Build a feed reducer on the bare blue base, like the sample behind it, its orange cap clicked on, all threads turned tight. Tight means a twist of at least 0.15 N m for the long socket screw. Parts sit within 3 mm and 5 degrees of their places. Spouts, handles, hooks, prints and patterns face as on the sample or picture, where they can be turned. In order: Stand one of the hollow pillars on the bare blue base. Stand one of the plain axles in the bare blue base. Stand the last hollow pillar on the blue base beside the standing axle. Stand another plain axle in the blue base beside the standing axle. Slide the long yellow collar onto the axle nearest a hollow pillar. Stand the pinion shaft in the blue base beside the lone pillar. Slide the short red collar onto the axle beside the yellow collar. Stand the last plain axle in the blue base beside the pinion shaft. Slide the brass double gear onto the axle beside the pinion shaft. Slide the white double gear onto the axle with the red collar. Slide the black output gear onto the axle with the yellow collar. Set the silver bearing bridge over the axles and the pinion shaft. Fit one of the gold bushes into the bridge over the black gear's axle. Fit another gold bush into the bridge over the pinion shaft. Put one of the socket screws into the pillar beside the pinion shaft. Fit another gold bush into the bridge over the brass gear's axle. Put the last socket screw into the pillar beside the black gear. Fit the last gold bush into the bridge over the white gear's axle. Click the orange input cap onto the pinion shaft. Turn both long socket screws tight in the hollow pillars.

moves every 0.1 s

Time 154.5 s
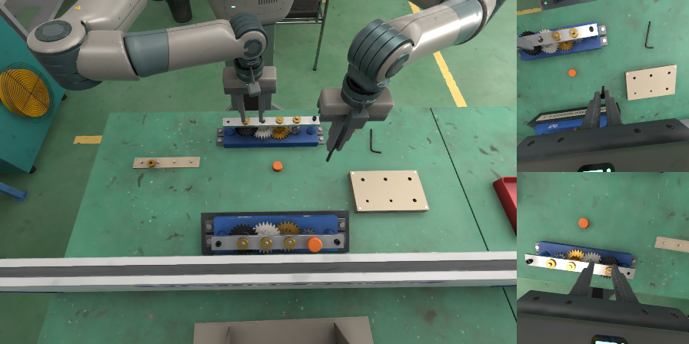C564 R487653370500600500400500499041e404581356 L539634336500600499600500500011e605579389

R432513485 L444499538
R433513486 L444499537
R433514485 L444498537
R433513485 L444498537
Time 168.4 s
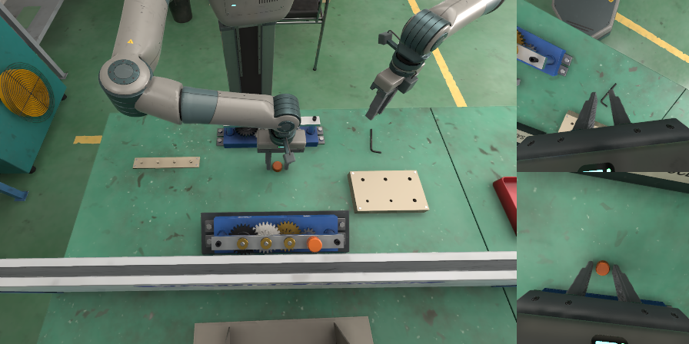C564 R510683346499600500400499500047e426600353 L584656377500600500582500558028e646589435

hold
hold
R499499501500499500460
R499499501500499500460
R499499501500500500460
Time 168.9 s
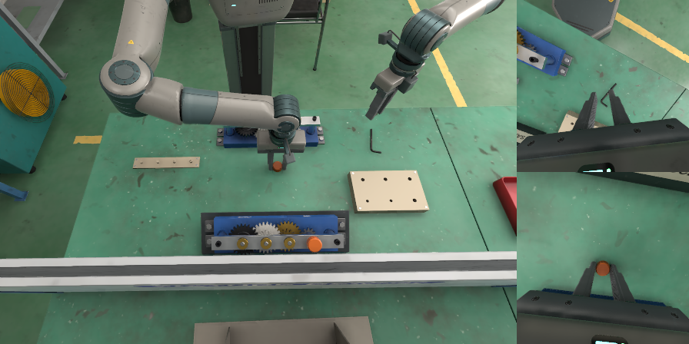C564 R510684346499600500400499499031e427600354 L584656377500600500582500558028e646589435

R499499500499500500490
R499498501499500500490
R500490502500500500490
R501481505
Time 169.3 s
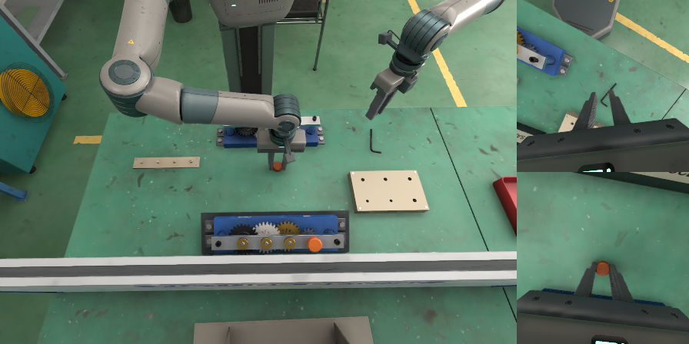C564 R510684346499600500400499499030e427600353 L584656377500600500582500558028e646589435

R505469512
R509462521
R514457530
R517456536500500500500
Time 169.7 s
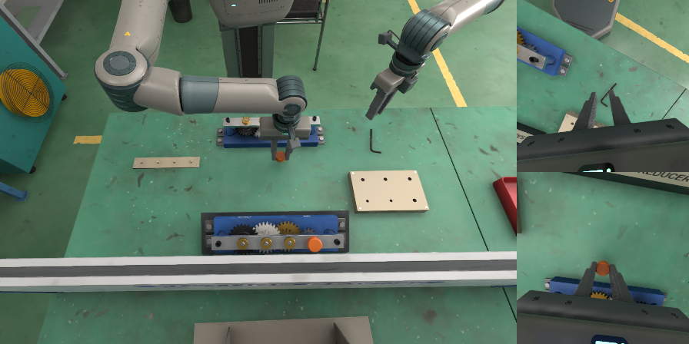C564 R512673352499600500400499499030e428594353 L584656377500600500582500558028e646589435

R519457539
R519458541
R520460542
R520464543
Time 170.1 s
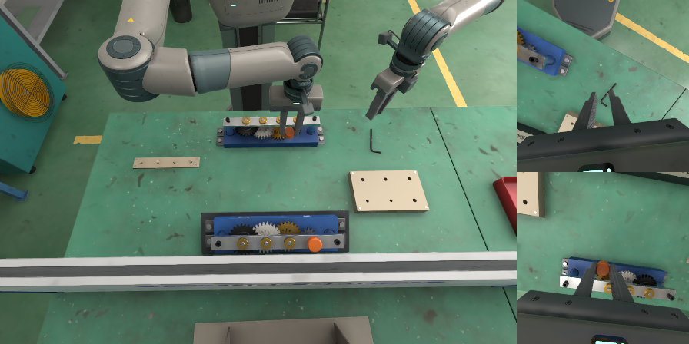C564 R519659364499600499400499499030e435586352 L584656377500600500582500558028e646589435

R519476541
R517490536
R511503525
R505509514500500499500
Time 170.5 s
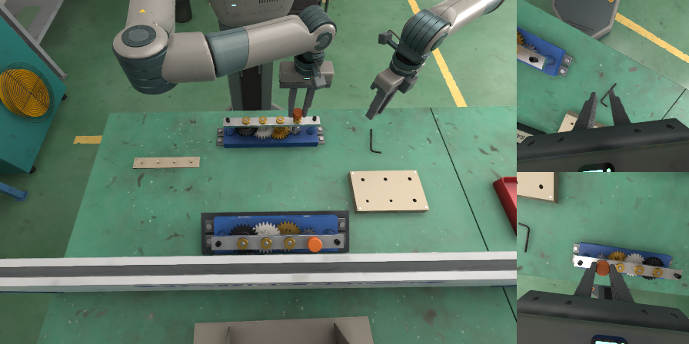C564 R525654377499600499400499499030e444583353 L584656378500600500582500558028e646589435

R501509505
R499505502
hold
R499500501
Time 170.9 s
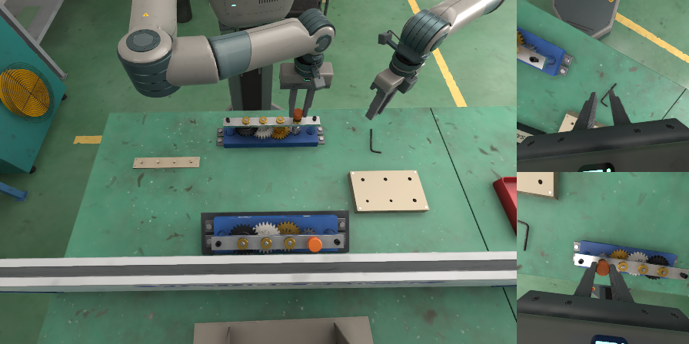C564 R525656378500600500400500499030e444585353 L584656377500600500582500558028e646589435

hold
hold
R499501500
R500503499
R500505500
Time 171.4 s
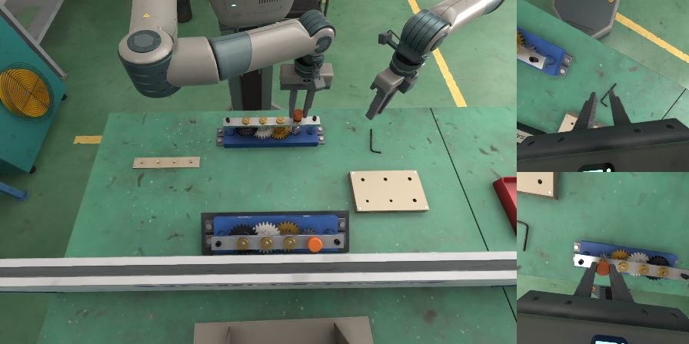C564 R525657377500600500400500499030e444585353 L584656377500600500582500558028e646589435

R500507500
R499509501
R499511501
R499511501
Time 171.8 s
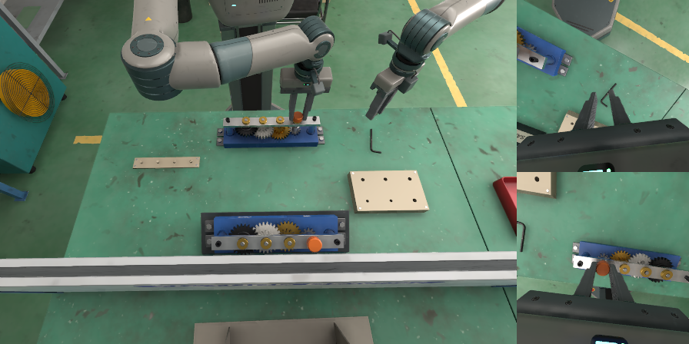C564 R525660377500600500400500499030e444587353 L584656377500600500582500558028e646589435

R499511501
R499514501
R499517501
hold
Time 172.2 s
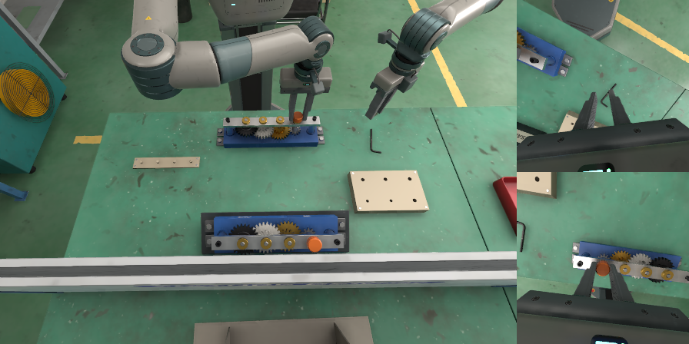C564 R525660377500600499400500499031e445588353 L584656378500600500582500558028e646589435

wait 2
R498514501
R498513501
hold
R498510501
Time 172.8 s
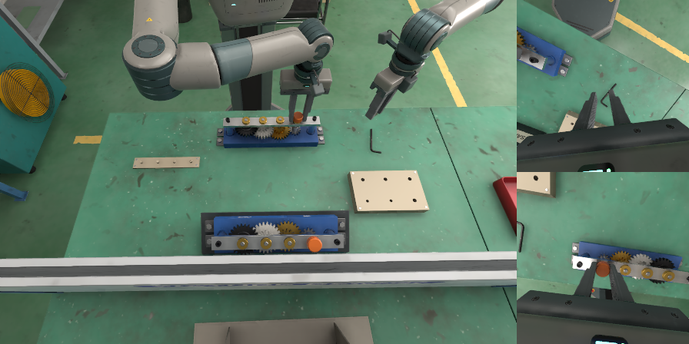C564 R525661377500600499400500499031e445588353 L584656378500600500582500558028e646589435

R498505501
R498502501
R499501501
R499500501500500500516
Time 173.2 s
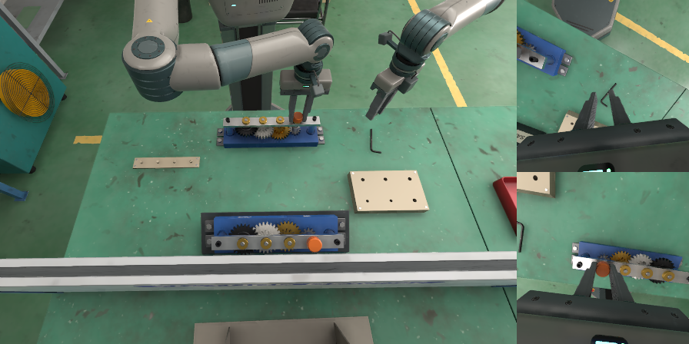C564 R525661377500600500400500499031e444588353 L584656377500600500582500558028e646589435

hold
hold
hold
R499496501
R499491501
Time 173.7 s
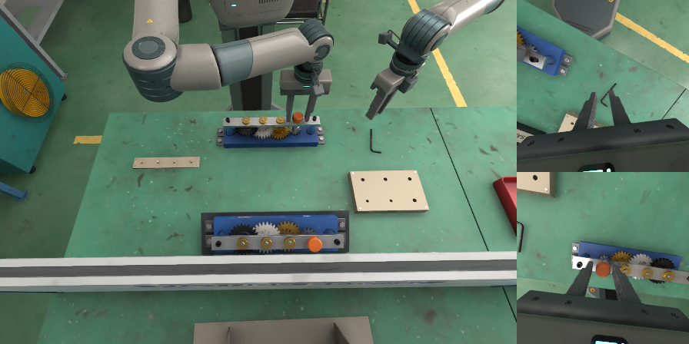C564 R525661377500600499400500499047e444588353 L584656377500600500582500558028e646589435

R499485501
R499480501
R498479501501500500500e499484500
R498481501e499488500
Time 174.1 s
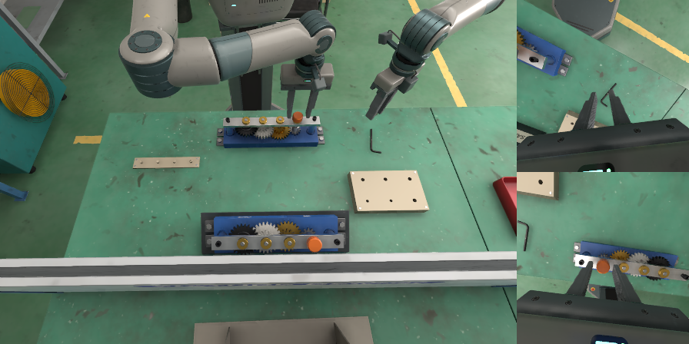C564 R525656377500600500400500499047e444584353 L584656377500600500582500558028e646589435

R498487501e499491500
hold
hold
hold
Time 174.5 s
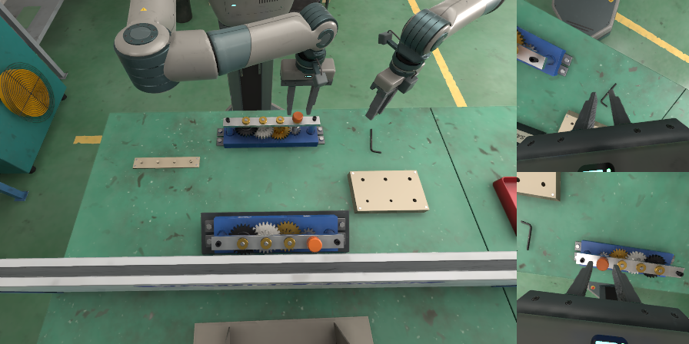C564 R525653377500600500400500499047e444582353 L584656377500600500582500558028e646589435

R499499501500500500460
R499499501500500500460
R499499501500500500460
R499499501500500500486
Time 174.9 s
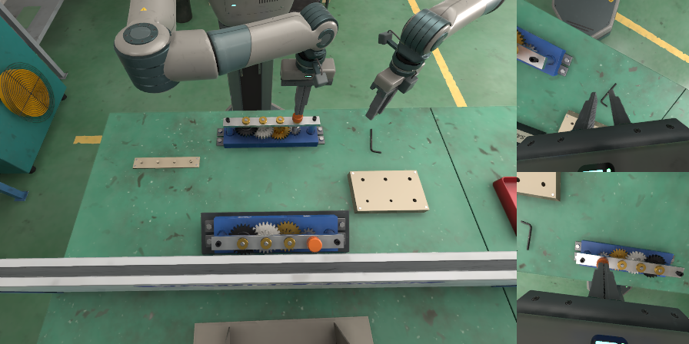C564 R525653377500600500400500499000e444582353 L584656377500600500582500558028e646589435

hold
hold
R499504501
R499507501
R499510501
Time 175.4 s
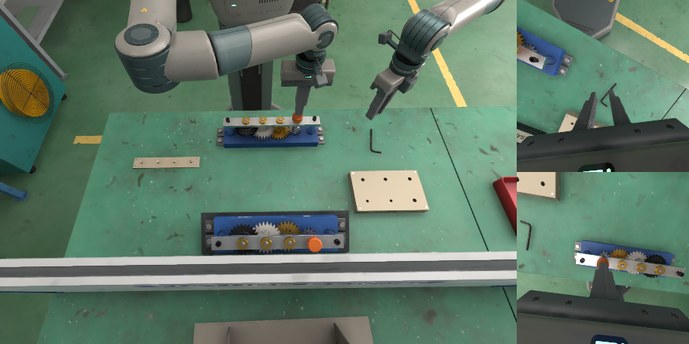C564 R525654377499600501400500499000e444583353 L584656377500600500582500558028e646589435

R499509501
R499509501
R499508501
R499509501
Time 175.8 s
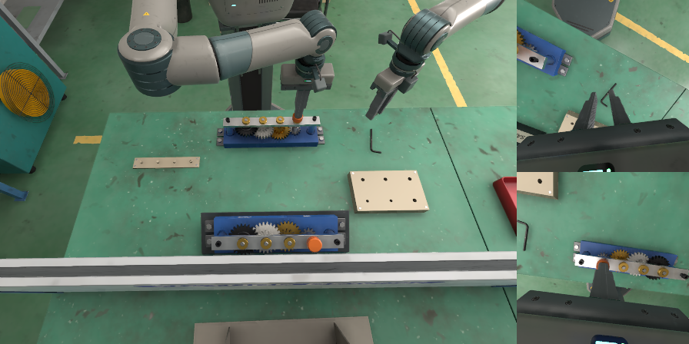C564 R525656377500600500400500499000e444584353 L584656377500600500582500558028e646589435

R499512501
R499515501
R499518501
hold
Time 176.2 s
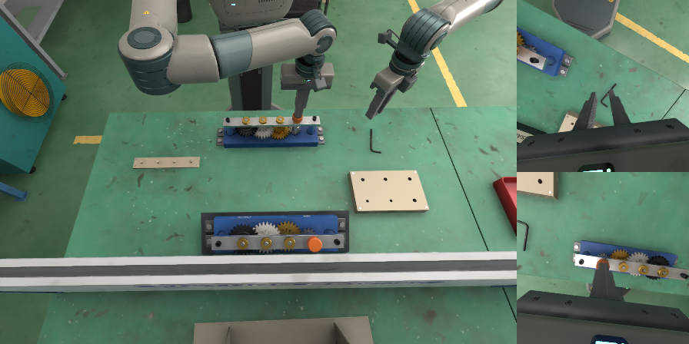C564 R525656378499600500400499499000e445584353 L584656378500600500582500558028e646589435

hold
hold
R498511501500500499500
R498504501
R498497501
